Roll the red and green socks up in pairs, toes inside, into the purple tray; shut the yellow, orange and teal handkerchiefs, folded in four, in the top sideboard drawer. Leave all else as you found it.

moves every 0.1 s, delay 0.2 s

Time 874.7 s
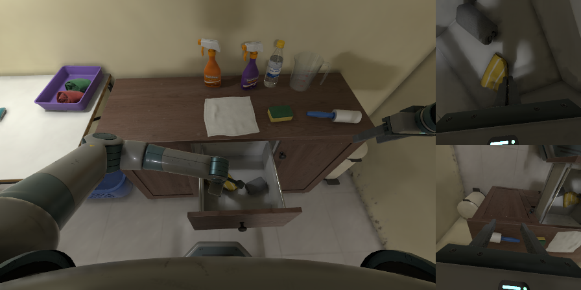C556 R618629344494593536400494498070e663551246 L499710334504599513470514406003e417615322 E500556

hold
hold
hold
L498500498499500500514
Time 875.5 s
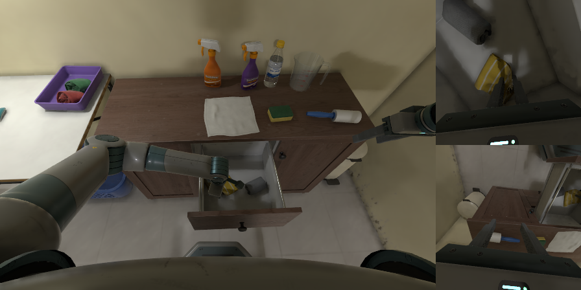C556 R618629344494593536400494498070e663551246 L499713332503600508470509405022e417616322 E500556

L496498491495500502508
L497498492496500501500
L498498494496500501500
L498499496
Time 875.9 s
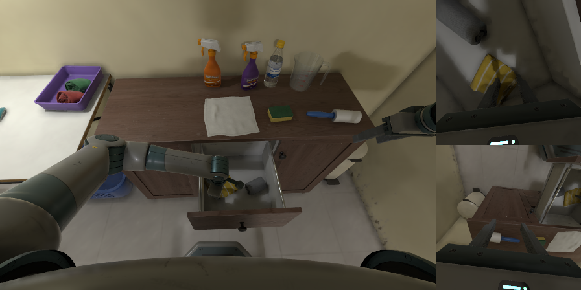C556 R618629344494593536400494498070e663551246 L498713329501600503470503405046e418616322 E500556

hold
hold
hold
L500495498500500500521
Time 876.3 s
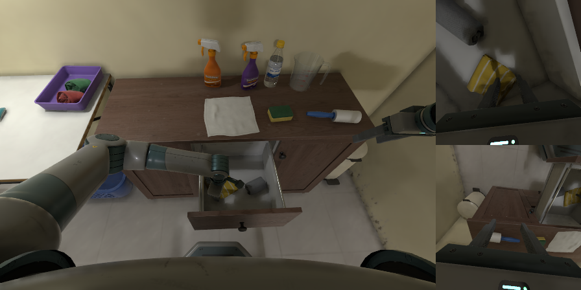C556 R618629344494593536400494498070e663551246 L497713328500600500470500405046e418616322 E500556

L500490498500501500526
L500484498500502500500
L500480499500503500500
L501477502500507500500
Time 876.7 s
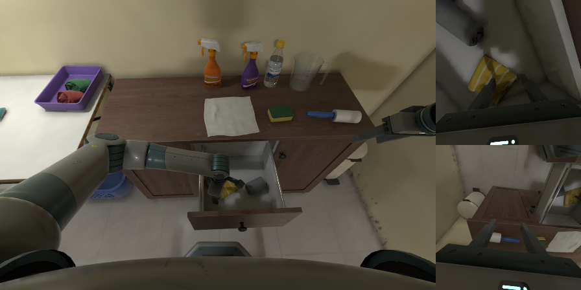C556 R618629344494593536400494498070e663551246 L498710328500600500469500405072e417615323 E500556

L503477506500511500500
L505480510499514500500
L508482513499514500500
L509485515500514500500
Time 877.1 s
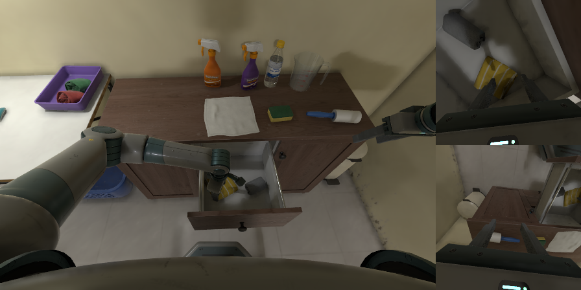C556 R618629344494593536400494498070e663551246 L499703329500600500458500409072e418610327 E500556

L510487516500512500500
L508490514500510500500
L507492512500507499500
hold
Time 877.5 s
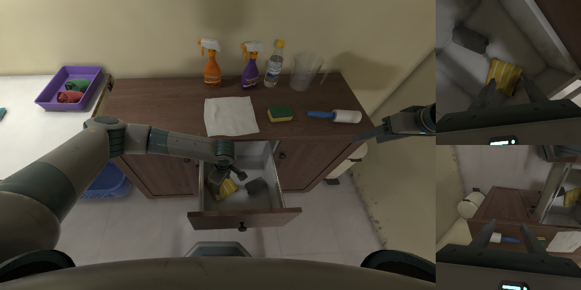C556 R618629344494593536400494498070e663551246 L502698335500600500445499417072e421605330 E500556

hold
hold
L499499500
hold
L499499500500500500503
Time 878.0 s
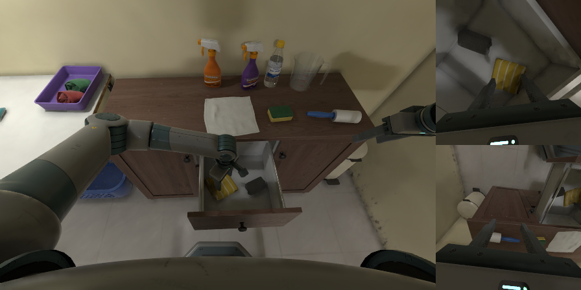C556 R618629344494593536400494498070e663551246 L503697337500600500442500418072e422604331 E500556

L500498500500497500500e503498501
L500498500500492500494e503499501
L501497500501486500500
L502497500501482500500
L503496500500479500500
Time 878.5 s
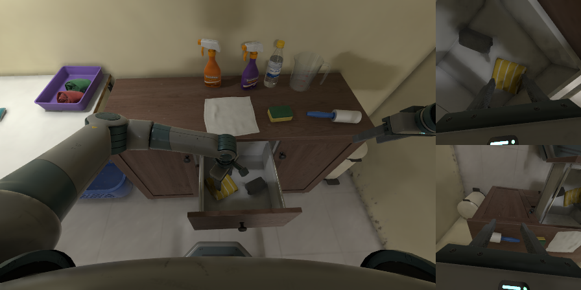C556 R618629344494593536400494498070e663551246 L503697337500600499447500415069e422604331 E500556

L503496500500478500496
L502497500500478500500
L502497500500478500500
L502497501500478500500
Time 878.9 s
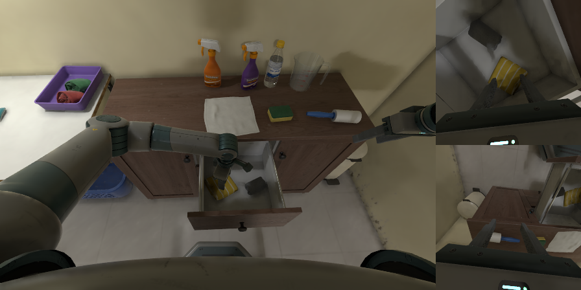C556 R618629344494593536400494498070e663551246 L504696337500600500470500405065e423606330 E500556

L502497502500478500497
L502498502500478500500
L502498502500478500500
L501498502501478500500
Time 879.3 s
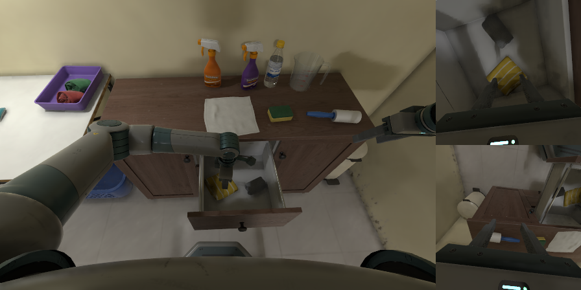C556 R618629344494593536400494498070e663551246 L505695338500600500496500400062e423609328 E500556

L501499502501478500497
L501499502501478500500
L501499502501478499500
L502499502502478498500e500506495
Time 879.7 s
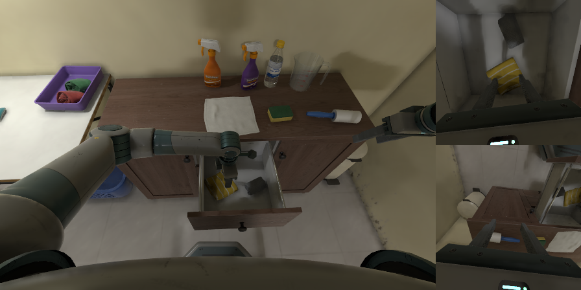C556 R618629344494593536400494498070e663551246 L506695339500600500523500403059e423612326 E500556

L501499503503478497496
L501499504504478497500
L501500504504478497500
L501500504504478497500
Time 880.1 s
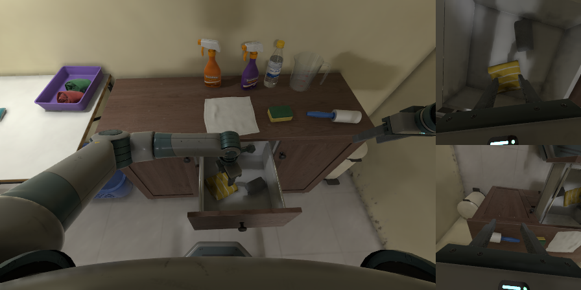C556 R618629344494593536400494498070e663551246 L507695340502600503548502412055e422615324 E500556

L501501504504479497496
L501501505503479497500
L501501505503479497500
L500501506504478497500
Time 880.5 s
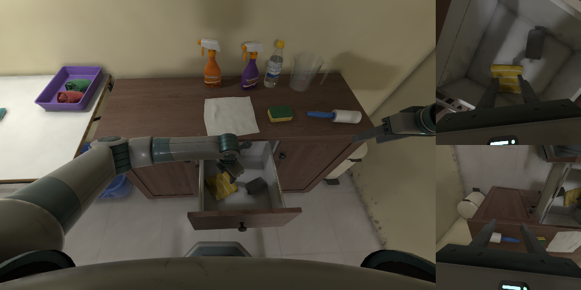C556 R618629344494593536400494498070e663551246 L507696342504600508570503428051e422619320 E500556

L500501506504478497497
L500501507504478497507
L500501507504478497500e503509492
L500502508504479497500
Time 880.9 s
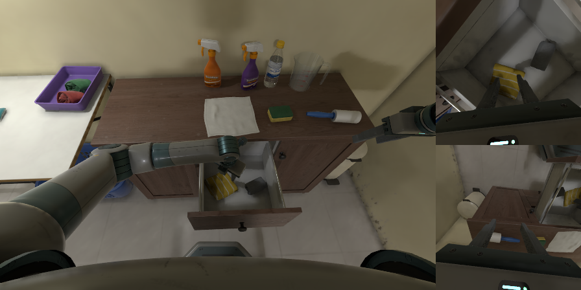C556 R618629344494593536400494498070e663551246 L508696344505599513586503449048e422623317 E500556

L500503510504479497497
L500505513507481497500
L500508517510484497496
L500512522512489497500
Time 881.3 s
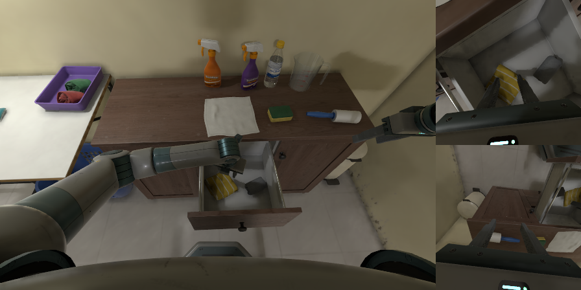C556 R618629344494593536400494498070e663551246 L508697347504598519596501473045e423626314 E500556

L500517527513493497500
L500520528513495497500
L500523527513496498500e506507494
L500525523510498499500
